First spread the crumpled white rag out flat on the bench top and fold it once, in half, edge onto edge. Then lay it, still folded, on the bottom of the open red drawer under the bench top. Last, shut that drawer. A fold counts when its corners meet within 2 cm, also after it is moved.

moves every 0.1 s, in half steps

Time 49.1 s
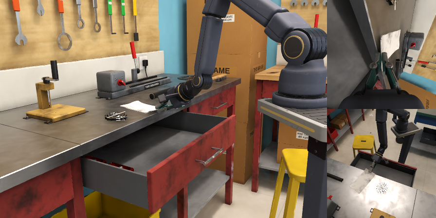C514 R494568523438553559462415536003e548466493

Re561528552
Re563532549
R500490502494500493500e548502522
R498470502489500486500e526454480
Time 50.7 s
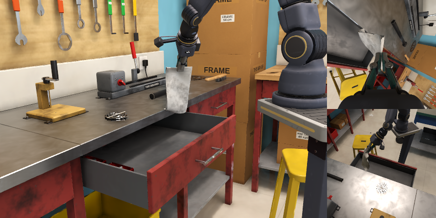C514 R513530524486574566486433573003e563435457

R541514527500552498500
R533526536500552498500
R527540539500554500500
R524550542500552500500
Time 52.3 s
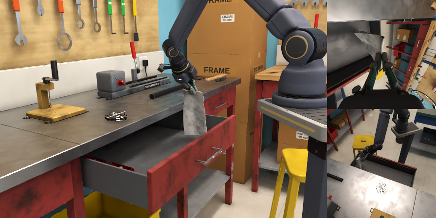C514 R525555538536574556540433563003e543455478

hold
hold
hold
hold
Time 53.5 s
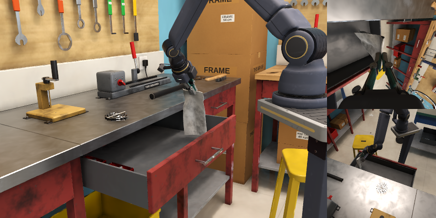C514 R525555538536574556540433563003e543455478

hold
hold
hold
hold
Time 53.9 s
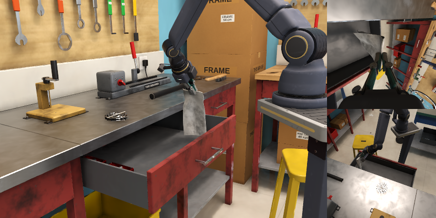C514 R525555538536574556540433563003e543455478

R494520493
R488542482
R481552472
R475554461
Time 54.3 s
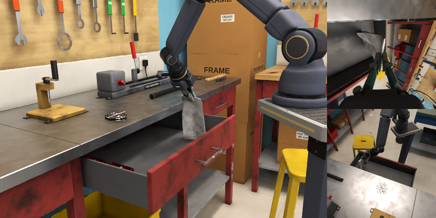C514 R523563534536574556540433563003e539459479

R468544450
R463530439
R460520435
R460520435
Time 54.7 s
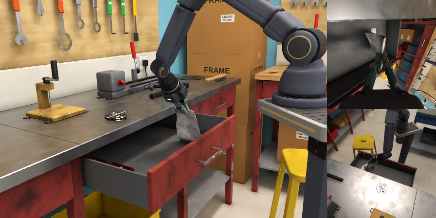C514 R516570523536574557540433563003e531464476

R461522437
R461526439
R462534441
R465540445
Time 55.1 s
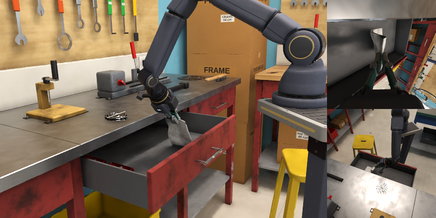C514 R506576508536574556540433562003e523470471

R468546448
R470550449
R471552453
R474548457
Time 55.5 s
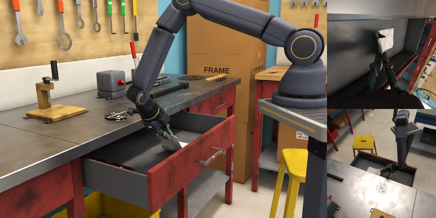C514 R499587497536574557540433562003e515480467

R477542462
R481538470
R482536473e487540499
R482536473e490542500
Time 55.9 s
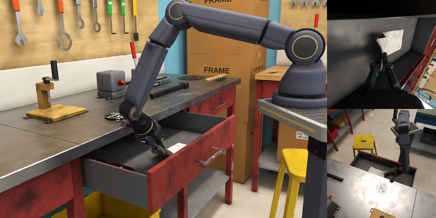C514 R494596489536574556540433563003e511490464

R484532477e492538502
R487526480500500500519e495534505
R493510489e499518506
R496498493500500500522
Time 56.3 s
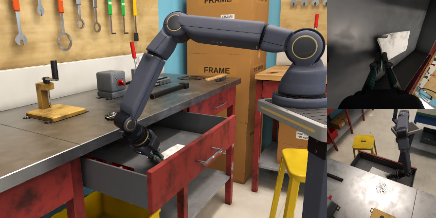C514 R491601485537574556540433562003e510497465

R491492486
R484490477498500502526
R487482480493500506500
R493472489485500507520
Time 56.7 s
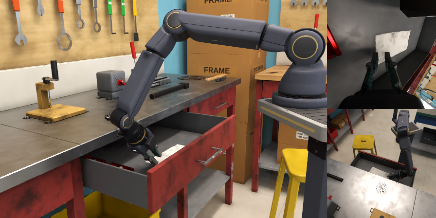C514 R489599481535576555541435564022e510494464

R500464500480500511500
R506454509475500516508
R509450514473500516500
R510448516473500516505
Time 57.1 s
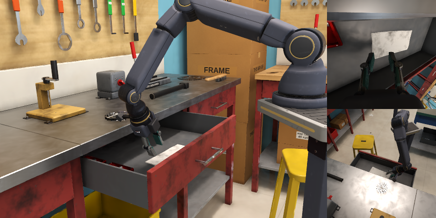C514 R490589483526588540547452574038e519480474

R515448521473500516500
R523446530471500517504
R532446542471500517500
R540446550473500516504
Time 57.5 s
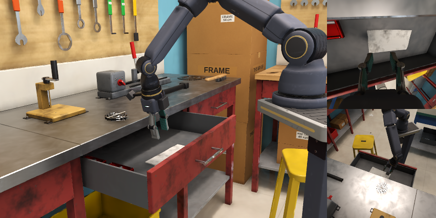C514 R494578488514596523552473581045e538467486

R540446550475500516500
R537450547476500514500
R529464536480502511500
R520476524487502507500
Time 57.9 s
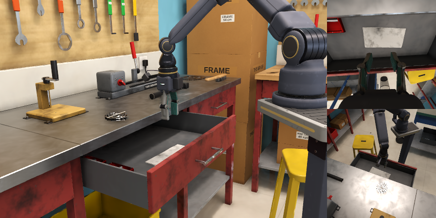C514 R503566499501600503554497584049e559461494

R509488514495500503500
hold
R500502500
hold
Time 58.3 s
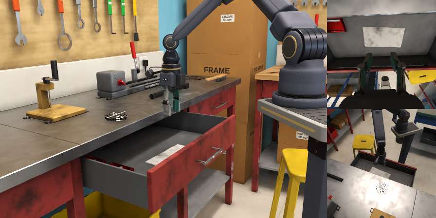C514 R504565501500600500554500584049e562461495

hold
hold
R522498487500500500495
R543496472500500500484
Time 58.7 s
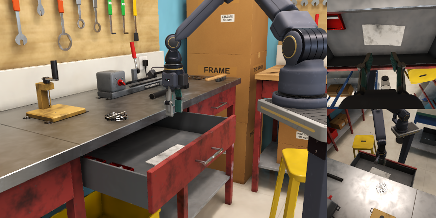C514 R507564499500600500554500584049e563460495

R562494459e531458472
R579496451500500498478e535452465
R584506446498500498500e532460468
R581520442497500497500
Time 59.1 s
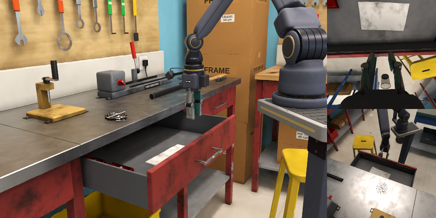C514 R524565487500600500554500584032e570450488

R577538443495500495500
R570554447495500495500
R565564450497500495500
R558566456497500497500
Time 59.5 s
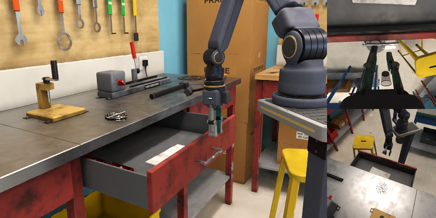C514 R539577476503600497554501584027e566450486

R540564470
R521564485502500500500e466562547
R508566492504500501500e498584572
R498564498506500507500e510590572
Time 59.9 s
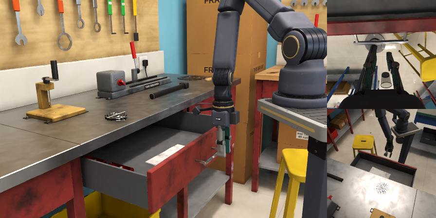C514 R544592472503600498554500584027e557464496

R489560505506500509500e511586559
R478540513506500509500
R468518522506500509500
R455504529507500511500
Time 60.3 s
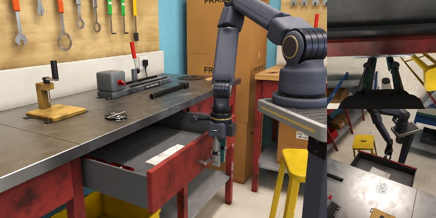C514 R540600474497600502554500584026e559477504

R439500539507500513500
R423500550509500514500
R416500554509500514500e487500495
R413498557512500516500
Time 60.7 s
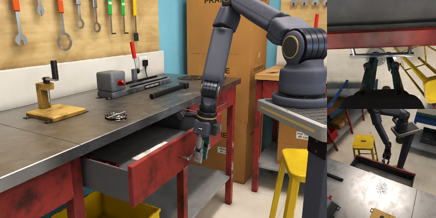C514 R525600484487599508554501584026e557477503

R413498557512500516500
R413498557510500516500
R413496557510500516500
R415496557512500516500
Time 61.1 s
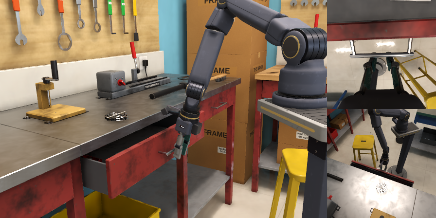C514 R508600494477596514553501585026e553479503

R414494555512500516500e484520502
R421494551509502514500
R431494547509500512500
R445492537509500510500
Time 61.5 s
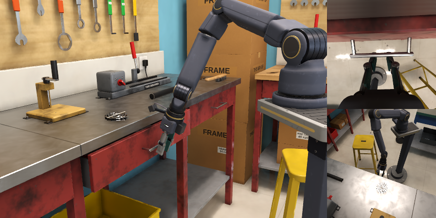C514 R494601503469593520554500584026e549483503

R455492529506500509500
R461492525506500507500
R464492523504500507500
R475492516
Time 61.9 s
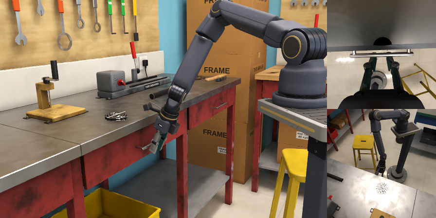C514 R489601507465591521554501584026e547485503

R484490512
hold
hold
R504484499
R522476487
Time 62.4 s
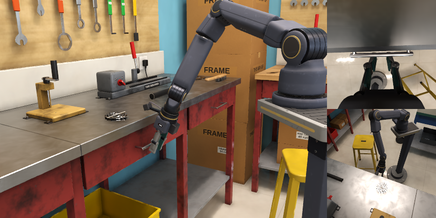C514 R489600507465591522553500585027e548485503

R541470474500502500500
R547470471499500496515e533468503
R538466477497500495500
R527462484494500493530
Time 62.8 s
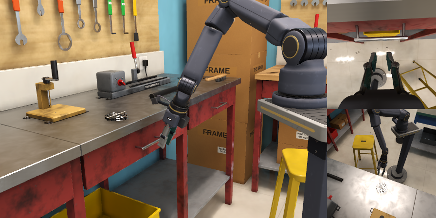C514 R498593501466592522554500584027e555478503

R522458487493500489500
R518454488493500487540
R518454490493500489539
R516452490493500489540e483436436
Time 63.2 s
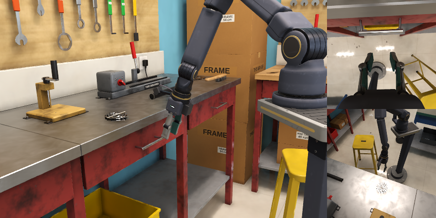C514 R503583499474595517554500584049e552462492

R514450491493500489537e501448451
R514452491494500491539e526464480
R514460491494500491500
R512468489494500491500
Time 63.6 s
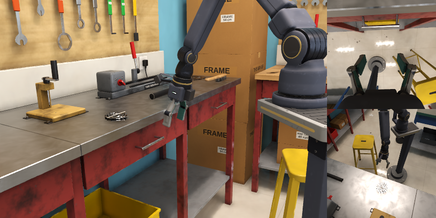C514 R506572496480597512554500584084e556453486

R507482494
hold
hold
hold
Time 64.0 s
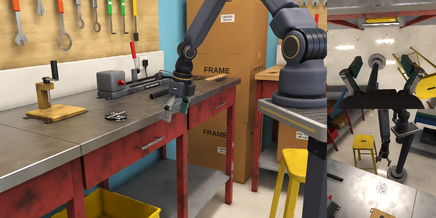C514 R507570496482598511554500584096e559453486

hold
hold
hold
hold
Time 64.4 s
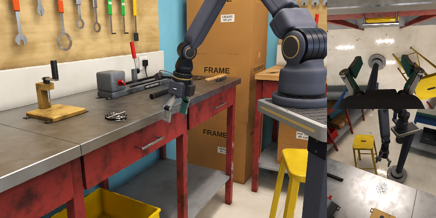C514 R507570496482598511554500584096e559453486

hold
hold
hold
hold
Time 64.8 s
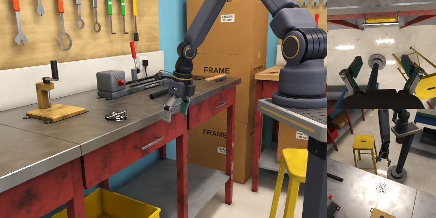C514 R507570496482598511554500584096e559453486

done
